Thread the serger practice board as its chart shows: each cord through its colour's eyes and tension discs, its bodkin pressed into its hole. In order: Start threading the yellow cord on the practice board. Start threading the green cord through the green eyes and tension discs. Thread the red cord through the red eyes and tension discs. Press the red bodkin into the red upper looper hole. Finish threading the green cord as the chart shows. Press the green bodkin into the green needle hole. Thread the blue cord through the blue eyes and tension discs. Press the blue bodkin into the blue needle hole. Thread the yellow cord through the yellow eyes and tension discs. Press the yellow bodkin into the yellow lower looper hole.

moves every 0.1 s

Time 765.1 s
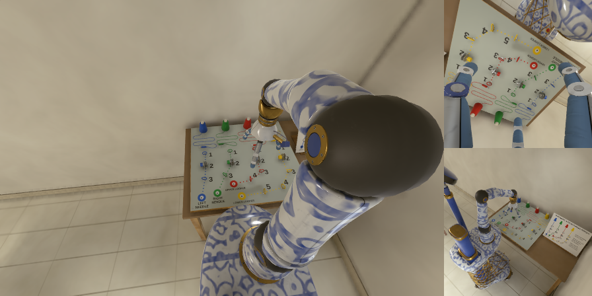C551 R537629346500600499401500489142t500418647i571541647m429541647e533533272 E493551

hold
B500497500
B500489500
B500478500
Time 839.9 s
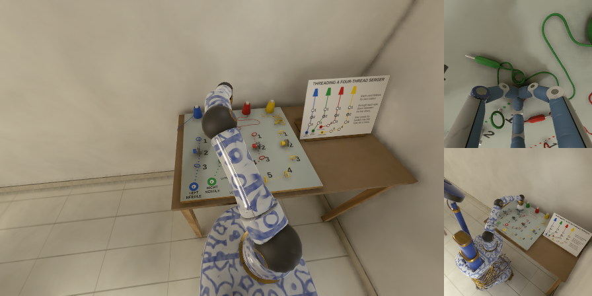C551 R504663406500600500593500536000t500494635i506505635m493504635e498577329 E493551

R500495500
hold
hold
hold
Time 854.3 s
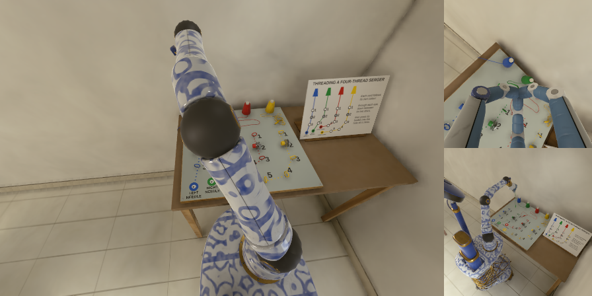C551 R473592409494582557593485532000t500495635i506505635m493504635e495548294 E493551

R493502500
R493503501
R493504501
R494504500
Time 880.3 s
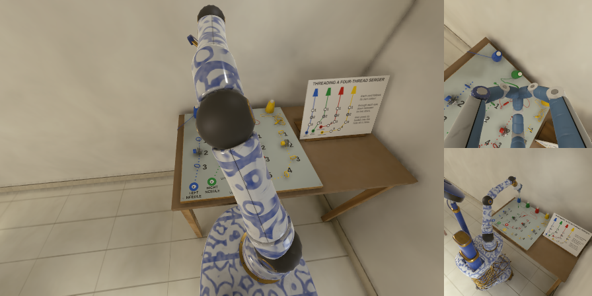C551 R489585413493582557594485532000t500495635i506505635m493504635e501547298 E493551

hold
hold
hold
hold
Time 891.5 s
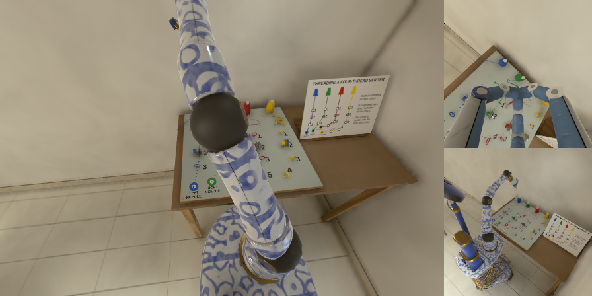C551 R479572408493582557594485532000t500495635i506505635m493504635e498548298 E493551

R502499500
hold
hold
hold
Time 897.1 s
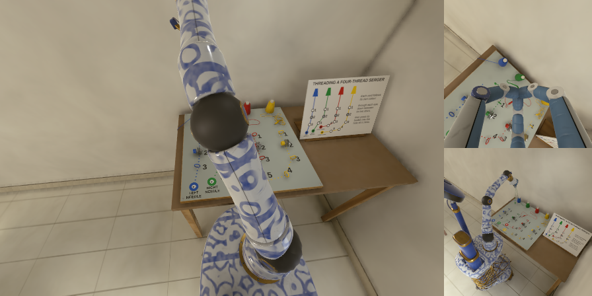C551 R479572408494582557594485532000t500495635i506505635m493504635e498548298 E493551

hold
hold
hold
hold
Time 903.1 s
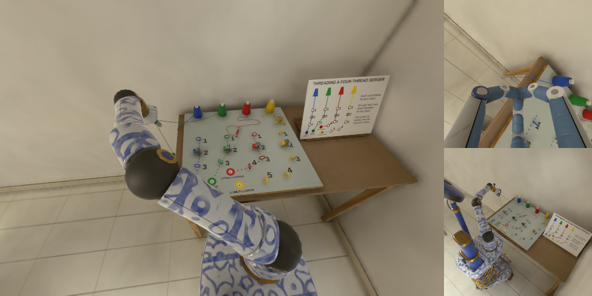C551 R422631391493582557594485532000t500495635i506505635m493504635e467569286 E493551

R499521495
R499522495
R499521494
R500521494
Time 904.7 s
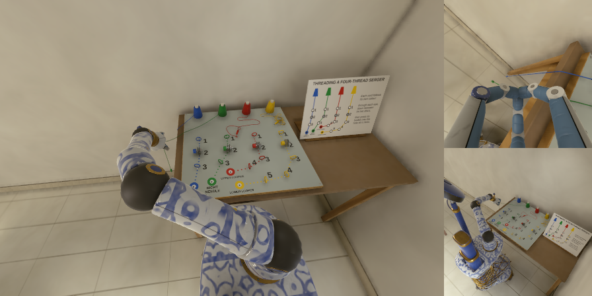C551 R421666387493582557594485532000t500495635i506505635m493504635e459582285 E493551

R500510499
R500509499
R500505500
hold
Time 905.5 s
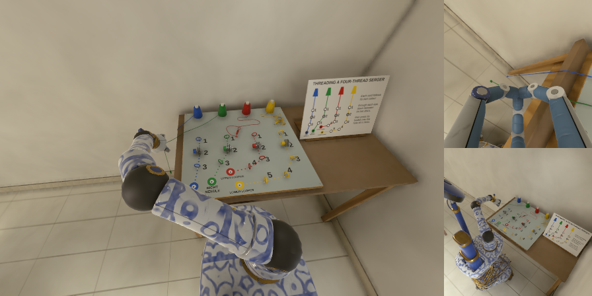C551 R421669387493582557594485532000t500495635i506505635m493504635e459584285 E493551

hold
hold
hold
R500500498
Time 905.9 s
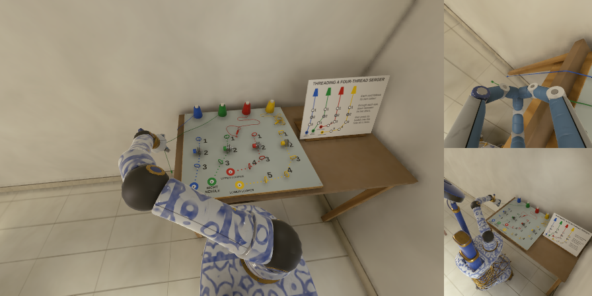C551 R421669387493582557594485532000t500495635i506505635m493504635e459584285 E493551

R501500495
R501500493
R501500493
R501500493
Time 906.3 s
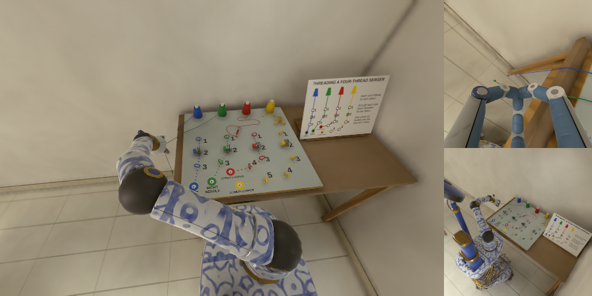C551 R422670384493582557594485532000t500495635i506505635m493504635e459582283 E493551

R501499492
R501499492
R501499493
R501500493
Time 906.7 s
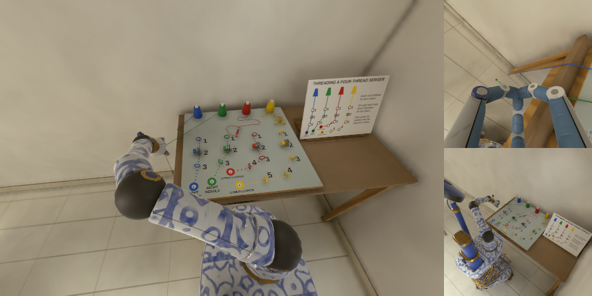C551 R422669381493582557594485532000t500495635i506505635m493504635e459581281 E493551

R500500494
R500500496
hold
hold
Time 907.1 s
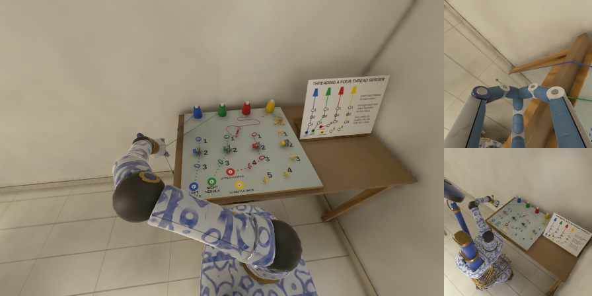C551 R422669380493582557594485532000t500495635i505505635m493504635e459580279 E493551

hold
hold
hold
Rt500501497i497496495m504498495
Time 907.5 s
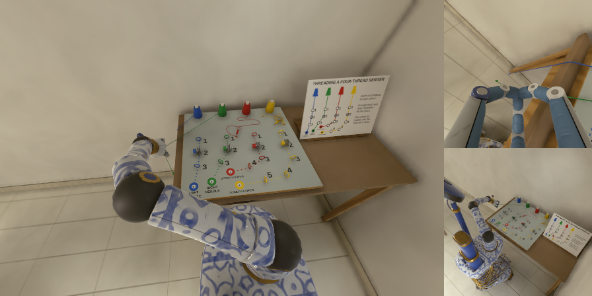C551 R422669380493582557594485532000t500495635i505505635m493504635e459580279 E493551

Rt500492499i505501497m496502497
Rt500486498i511504497m490506497
Rt500485500i513505498m489506498
Rt500492499i509504500m492505500
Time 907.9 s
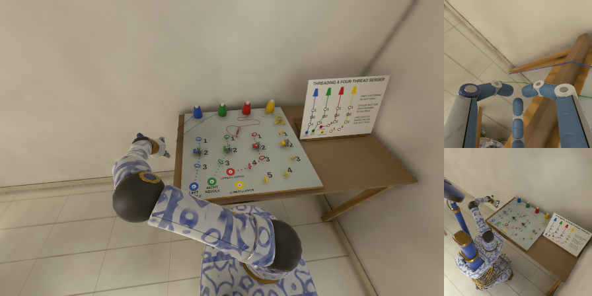C551 R422669379493582557594485532020t500481633i515509632m485509632e459580279 E493551

hold
hold
hold
hold
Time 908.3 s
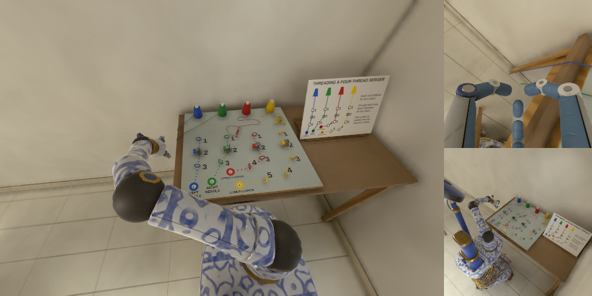C551 R422669379493582557594485532024t500480632i518510632m483510632e459580279 E493551

hold
hold
R499499500
R497494499
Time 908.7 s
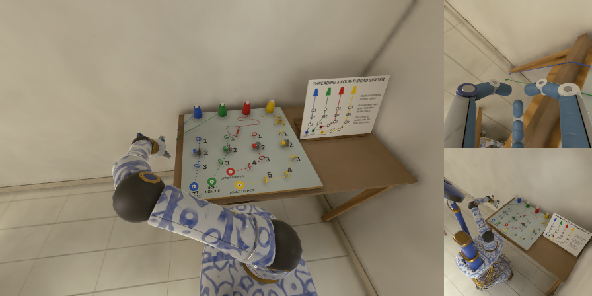C551 R422669379493582557594485532024t500480632i518510632m483510632e459580279 E493551

R494488497
R491481495
R489476494
R491471493
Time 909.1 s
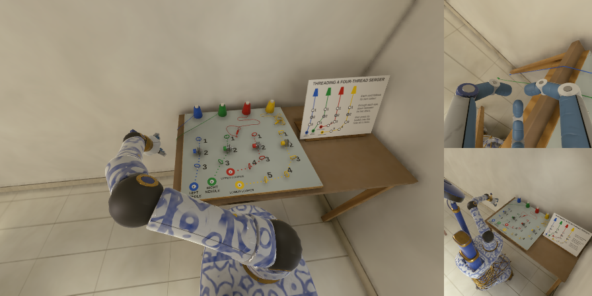C551 R418660377493582557594485532024t500480632i518510632m483510632e459578277 E493551

R493468493
R495468492
R496468492
R497468491
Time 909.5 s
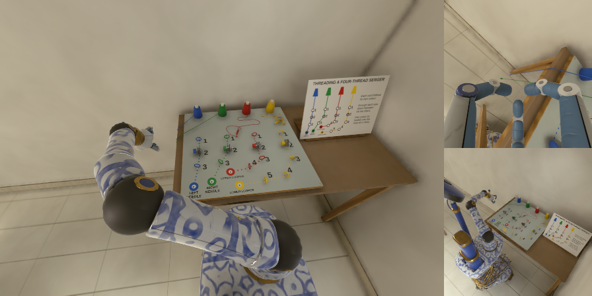C551 R416646374493582557594486532024t500480632i518510632m483510632e462573272 E493551

R498467491
R498469491e505491490
R500471492
R500476493
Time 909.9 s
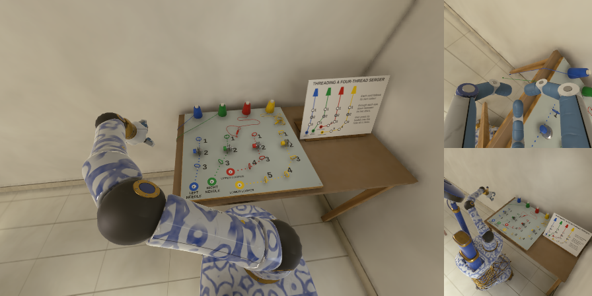C551 R415633370493582557594486532024t500480632i518510632m483510632e465568268 E493551

R501482494
R500490497
hold
hold
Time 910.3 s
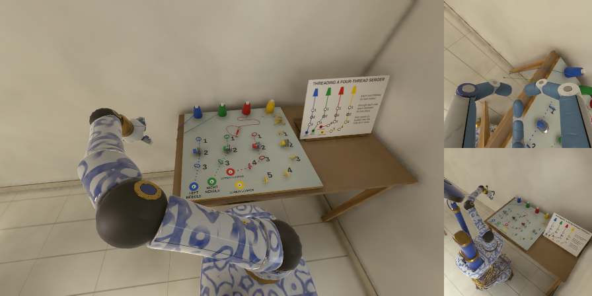C551 R415629369493582557594485532024t500480632i518510632m483510632e466566267 E493551

R500500500
hold
hold
hold
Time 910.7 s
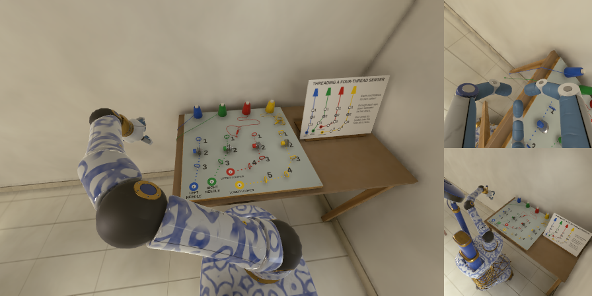C551 R415629369493582557594485532024t500480632i518510632m483510632e466566267 E493551

hold
hold
hold
hold
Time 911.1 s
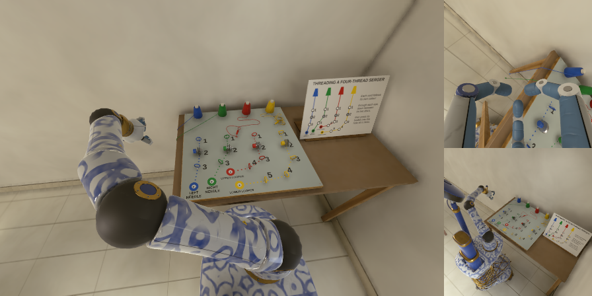C551 R415629369493582557594485532024t500480632i518510632m483510632e466566267 E493551

hold
hold
hold
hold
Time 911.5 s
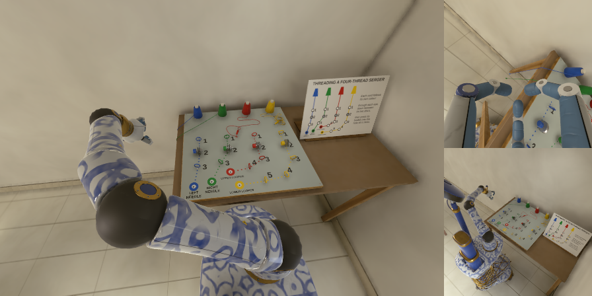C551 R415629369493582557594485532024t500480632i518510632m483510632e466566267 E493551

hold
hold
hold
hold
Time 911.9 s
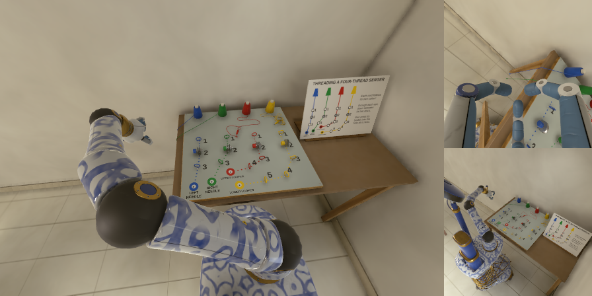C551 R415629369493582557594485532024t500480632i518510632m483510632e466566267 E493551

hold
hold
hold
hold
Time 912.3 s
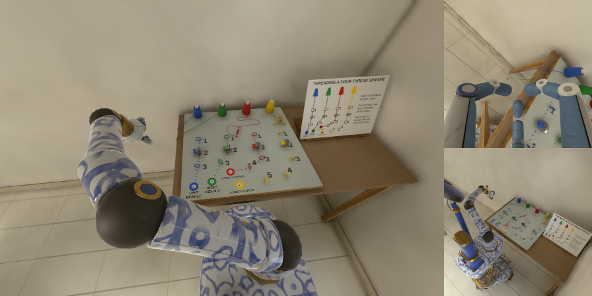C551 R415629369493582557594485532024t500480632i518510632m483510632e466566267 E493551

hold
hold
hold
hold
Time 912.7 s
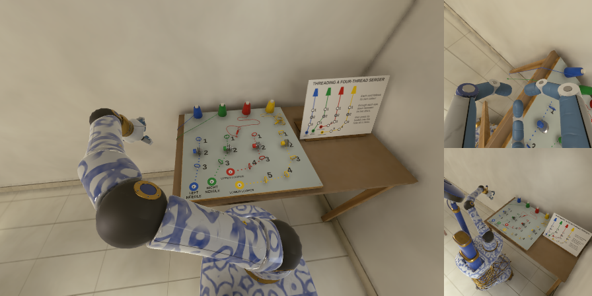C551 R415629369493582557594485532024t500480632i518510632m483510632e466566267 E493551

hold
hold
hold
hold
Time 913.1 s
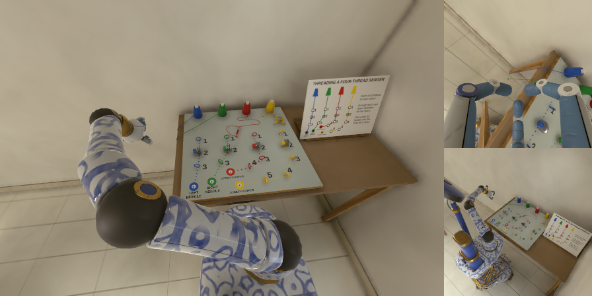C551 R415629369493582557594485532024t500480632i518510632m483510632e466566267 E493551

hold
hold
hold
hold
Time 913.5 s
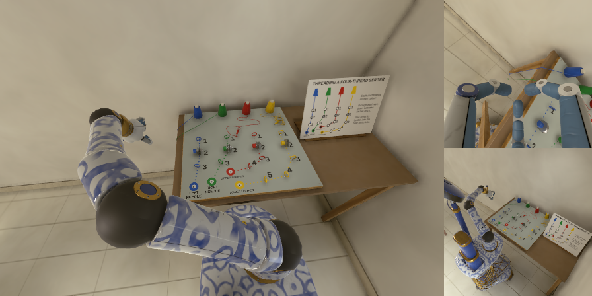C551 R415629369493582557594485532024t500480632i518510632m483510632e466566267 E493551

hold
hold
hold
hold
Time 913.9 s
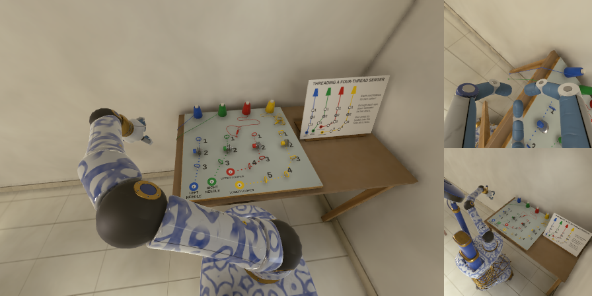C551 R415629369493582557594485532024t500480632i518510632m483510632e466566267 E493551

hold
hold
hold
R501500501 B499501500
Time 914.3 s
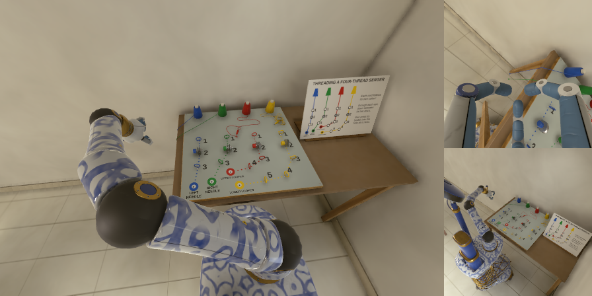C551 R415629369493582557594485532024t500480632i518510632m483510632e466566267 E493551

R502500502 B498502500
R503499503 B497503500
R504499504 B497504500
R505500505 B496506500
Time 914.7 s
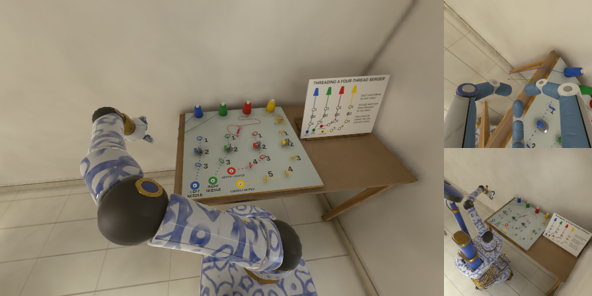C551 R417629370493582557594485532024t500480632i518510632m483510632e466565268 E493551

R506500506 B495507500
R507500506 B494508500
R508500508 B493508500
R508500509 B492509500
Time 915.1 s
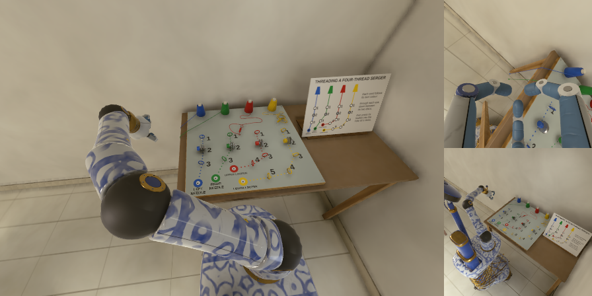C551 R420630373493582557594485532024t500480632i518510632m483510632e467564270 E493551

R509499509 B492510500
R509499510 B492511500
R510499511 B491512500
R510500511 B490512500
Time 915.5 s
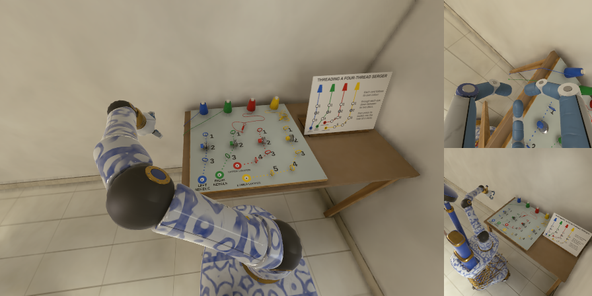C551 R424629378493582557594485532024t500480632i518510632m483510632e469563273 E493551

R510500511 B490512500
R512500512 B490512500
R511500511 B490513500
R511499511 B490513500
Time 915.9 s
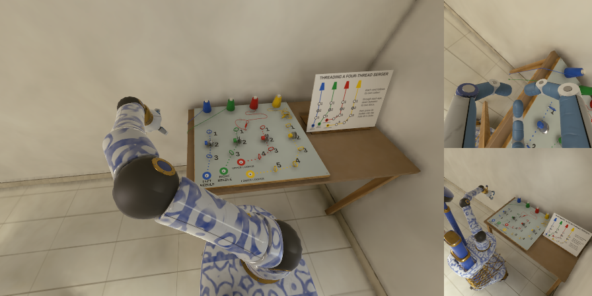C551 R429630383493582557594485532024t500480632i518510632m483510632e470562277 E493551

R511499512 B489513499
R512499512 B489513499
R511500511 B490513500
R510500511 B491512500
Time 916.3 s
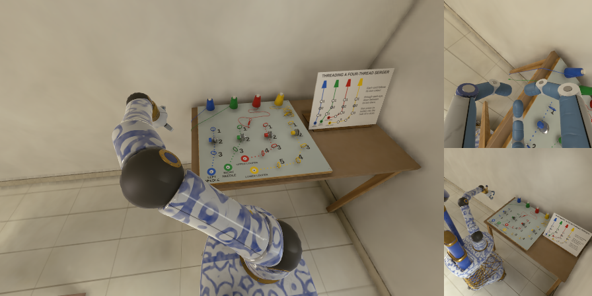C551 R434630388493582557594485532024t500480632i518510632m483510632e472561280 E493551

R510500511 B491512500
R510499510 B491511500
R509499510 B491511500
R510499510 B492510500
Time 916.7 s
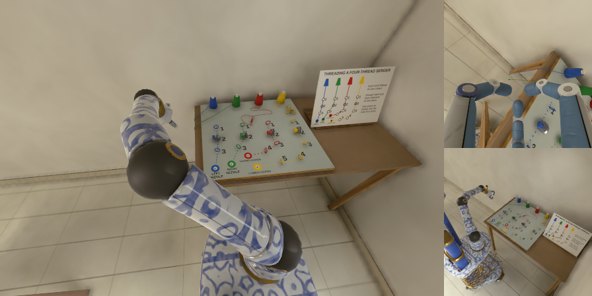C551 R438629392493582557594485532024t500480632i518510632m483510632e473561283 E493551

R508500508 B493509500
R507500507 B493508500
R506499507 B494507500
R505499506 B495506500
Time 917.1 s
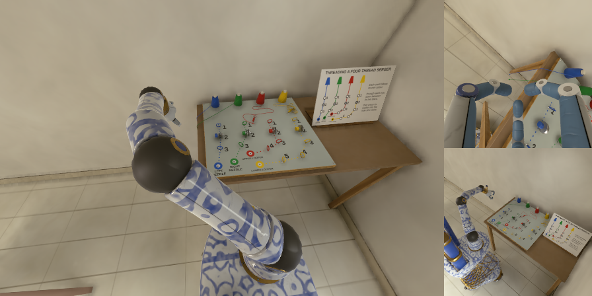C551 R441629395493582557594485532024t500480632i518510632m483510632e474561286 E493551

R505500505 B496506500
R504500503 B497505500
R503500502 B497503500
R502500502
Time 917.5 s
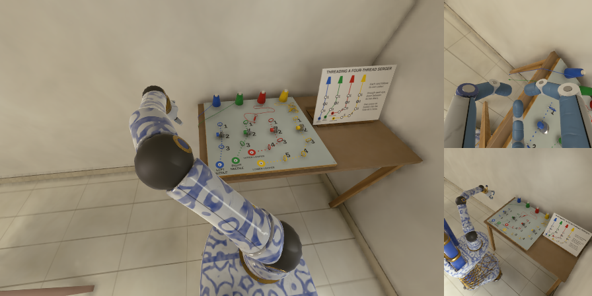C551 R442629397493582557594485532024t500480632i518510632m483510632e475560287 E493551

R502500500
R503501501 B500501500
R504500500
R503499500 B500501500
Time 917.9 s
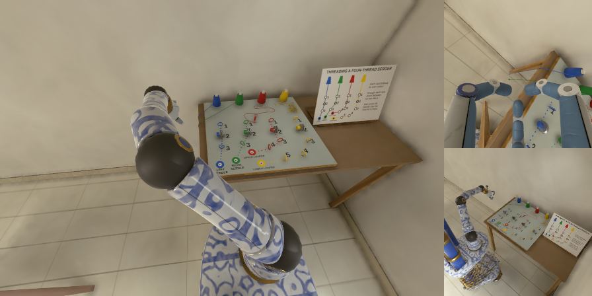C551 R444630397493582557594485532024t500480632i518510632m483510632e475560287 E493551

R503499500 B500502500
R503500500 B500503500
R503500500 B500503500
R504499501 B500503500
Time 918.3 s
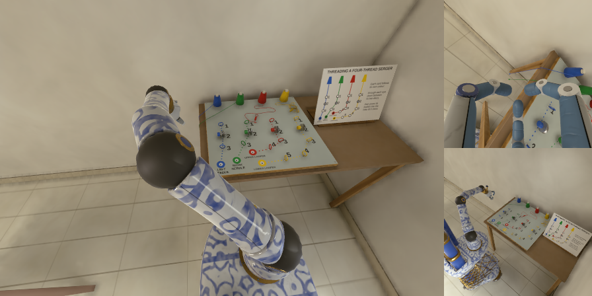C551 R445630397493582557594485532024t500480632i518510632m483510632e476559287 E493551

R504499501 B500504500
R505500500 B500505500
R505500500 B500505500
R506499501 B500505500
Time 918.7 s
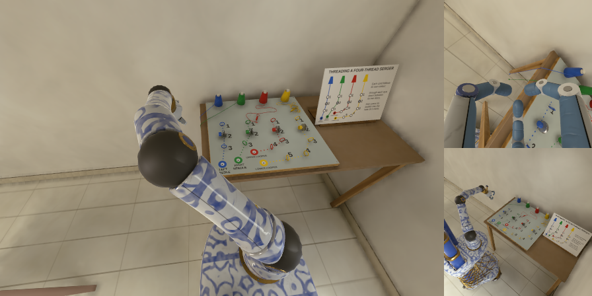C551 R447629397493582557594486532024t500480632i518510632m483510632e477558287 E493551

R507500501 B500506500
R507500501 B500507500
R507500501 B500507500
R508499501 B500508500
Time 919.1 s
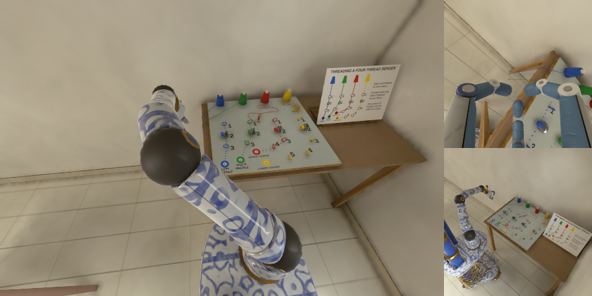C551 R450630397493582557594486532024t500480632i518510632m483510632e479557287 E493551

R508499501 B500508500
R508500501 B500509500
R510500501 B500509500
R510500501 B500509500
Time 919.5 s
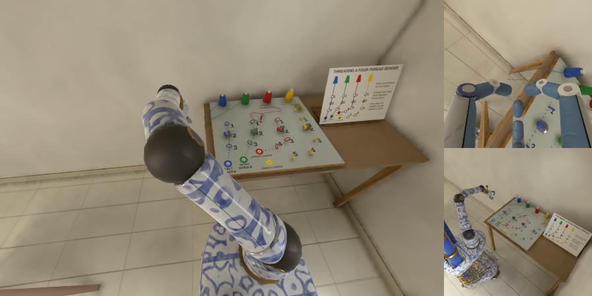C551 R454630398493582557594485532024t500480632i518510632m483510632e481555287 E493551

R511499502 B500510500
R511499502 B500511500
R510500501 B500511500
R511500501 B500511500
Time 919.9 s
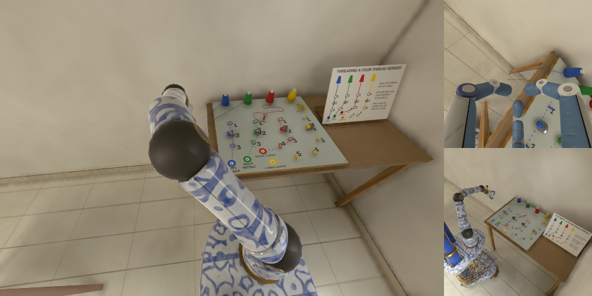C551 R459629398493582557594486532024t500480632i518510632m483510632e483554288 E493551

R512500501 B500512499
R512500502 B500512499
R513500502 B500513500
R514499502 B500513500
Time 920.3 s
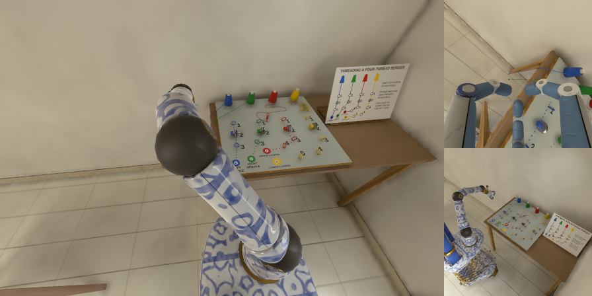C551 R464629399493582557594486532024t500480632i518510632m483510632e486552289 E493551

R513499501 B500513500
R514500501 B500514500
R514500502 B500514500
R514500502 B500514500
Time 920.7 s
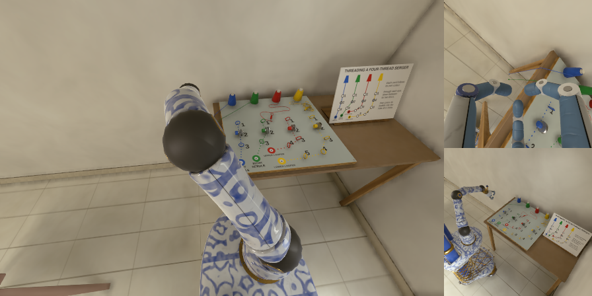C551 R470630400493582557594486532024t500480632i518510632m483510632e490550289 E493551

R516499502 B500515500
R515499502 B500515500
R515500502 B500515500
R517500502 B500515500
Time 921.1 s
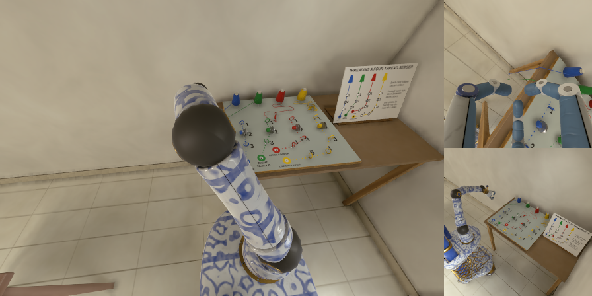C551 R477630401493582557594486532024t500480632i518510632m483510632e493548290 E493551

R516500502 B500516500
R516500502 B500516500
R516500502 B500516500
R517499502 B500516500
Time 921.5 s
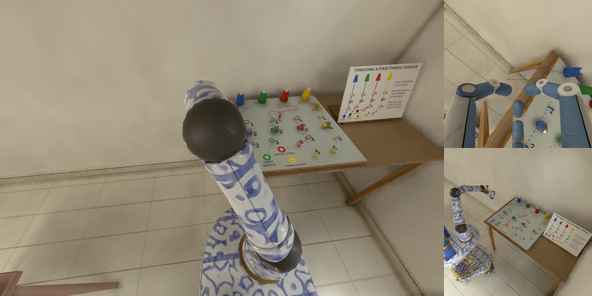C551 R484630401493582557594486532024t500480632i518510632m483510632e497546292 E493551

R517499502 B500517499
R517500502 B500517499
R516500502 B500517500
R517499502 B500517500
